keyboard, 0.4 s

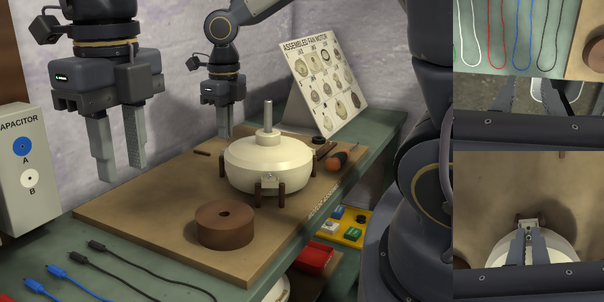R -12 289 848, 0 100 -1, 55 1 83, 8. L -122 176 417, 0 100 0, 56 0 83, 34. Base. Camera 405, -1 37 93, 100 3 0

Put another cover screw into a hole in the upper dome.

R> f15 x8
